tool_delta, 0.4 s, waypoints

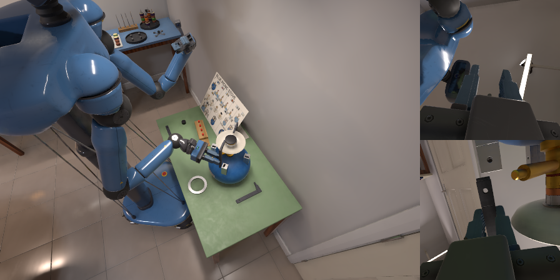R 6 785 464, 91 19 -38, 38 0 92, 19. L -148 407 804, -8 -44 -90, 88 -45 14, 33. Base. Camera 1046, -3 80 59, 100 4 0

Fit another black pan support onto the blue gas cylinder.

R499510511500500500490 L500500500 B500500500
